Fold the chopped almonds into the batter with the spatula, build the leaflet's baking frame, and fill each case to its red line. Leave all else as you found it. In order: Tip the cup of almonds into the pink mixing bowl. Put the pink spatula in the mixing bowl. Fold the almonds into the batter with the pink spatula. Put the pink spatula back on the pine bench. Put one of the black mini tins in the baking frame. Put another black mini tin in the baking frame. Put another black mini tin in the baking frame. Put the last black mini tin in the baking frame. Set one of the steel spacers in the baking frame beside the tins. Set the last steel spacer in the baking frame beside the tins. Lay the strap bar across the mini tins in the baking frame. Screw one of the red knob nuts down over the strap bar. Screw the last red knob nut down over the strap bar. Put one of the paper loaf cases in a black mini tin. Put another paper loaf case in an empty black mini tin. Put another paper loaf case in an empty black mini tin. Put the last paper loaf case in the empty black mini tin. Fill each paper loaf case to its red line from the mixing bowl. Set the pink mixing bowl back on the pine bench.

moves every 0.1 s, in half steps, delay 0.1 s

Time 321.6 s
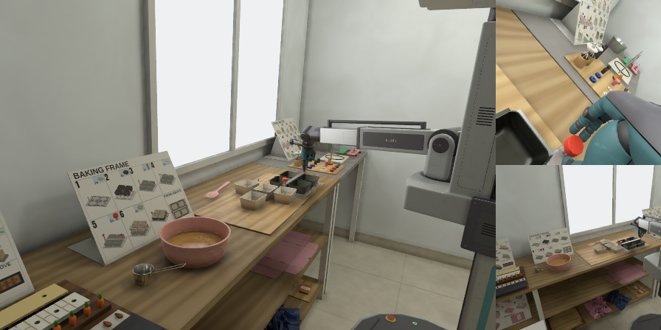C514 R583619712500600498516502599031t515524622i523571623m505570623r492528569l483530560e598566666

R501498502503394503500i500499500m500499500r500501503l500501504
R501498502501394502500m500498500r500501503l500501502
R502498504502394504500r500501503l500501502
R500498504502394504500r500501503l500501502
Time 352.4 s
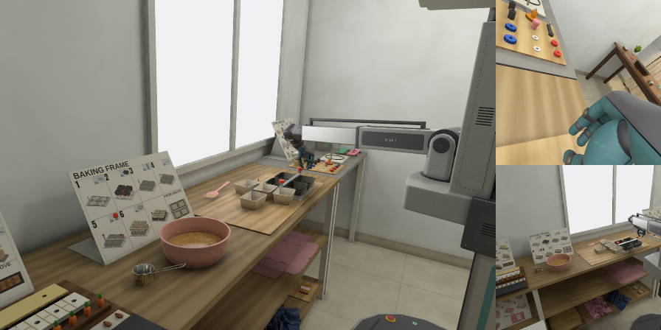C514 R584619713499600499588502547025t515528622i524570623m506566623r492530576l482531567e581566676

R499500498502394499500t499496501r500501502l500501502
R499500498503394501500t498495501l500501502
R500500500503396501500t499495501
R501500502503396501500t500498500
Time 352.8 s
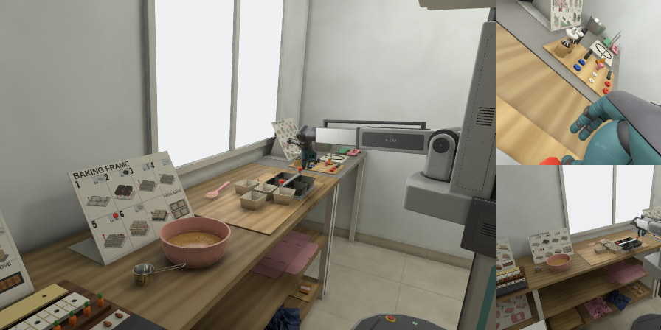C514 R584619712500600499531501595032t515524622i524571623m506571623r492531578l482532570e598566666

R500500500501394502500
R503498501501394502500t500501500
R503498503502396504500
R502498504502396504500
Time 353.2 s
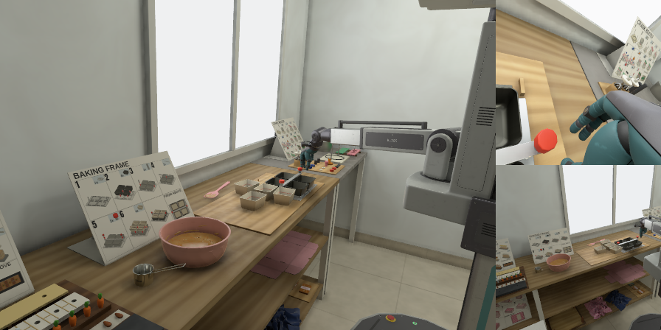C514 R585619712500600499456501590033t515523622i524571623m506571623r492531578l482532570e616566670

R502498504502396504500
R499498503501396502500
R499498503501394502500
R499500503499394503500
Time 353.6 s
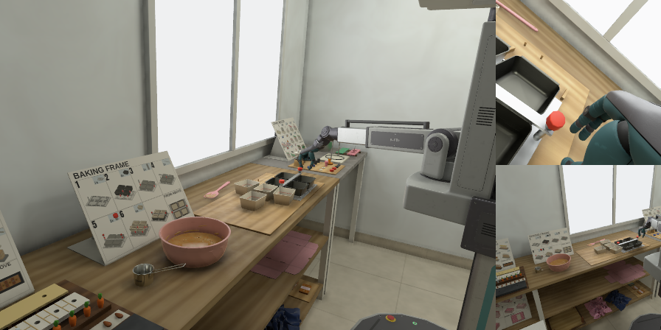C514 R585619712500600501406500534032t515524622i524571623m506571623r492531578l482532570e624566687

R499500503499410503500
R499498503498430501500
R500498500498456501500
Ri501502500
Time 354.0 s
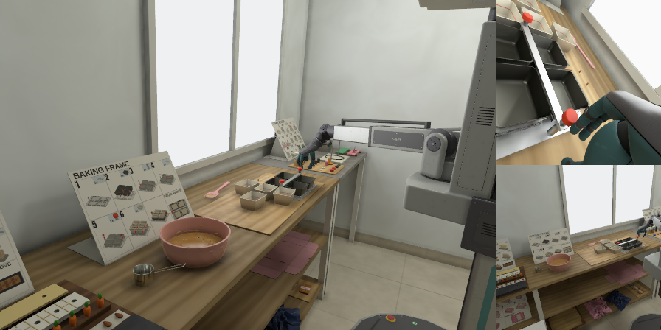C514 R585619713499600501403499475031t515524622i523569623m506571623r492531578l482532570e622566701

Ri501503500
hold
hold
Ri500504501
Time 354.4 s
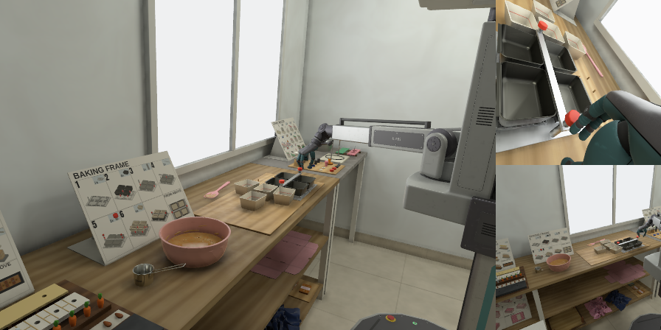C514 R585619712499600500404499472031t515524622i524569623m506571623r492531578l482532570e622566702

Rt500503500i500501501m500497500
Rt500506500i500497501m500494500
Ri500494500
Rt500505500i500491499m500494500
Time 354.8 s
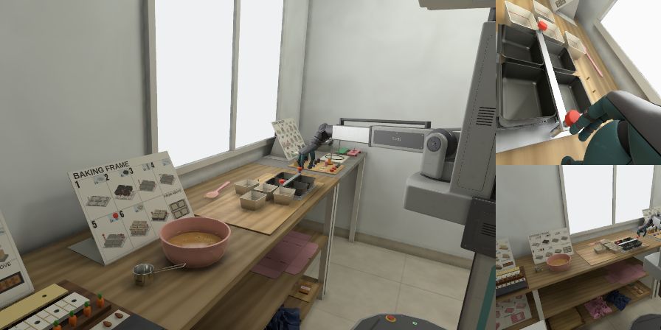C514 R585619712499600500404499472027t515526622i524569623m506568623r492531578l482532570e622566702

Rt500505500i500492499m500494500
Rt500505500i500494499m500494500
Rt500505500i500495499m500494500
Rt500504500i500495499m500494500
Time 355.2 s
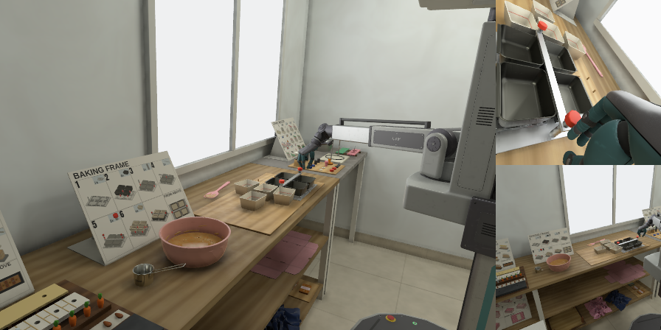C514 R585619712499600500404499472012t515533622i524559622m506561623r492531578l482532570e622566702

Rt500504500i500495499m500494500
Rt500505500i500496499m500494500
Rt500505499
Rt500505500
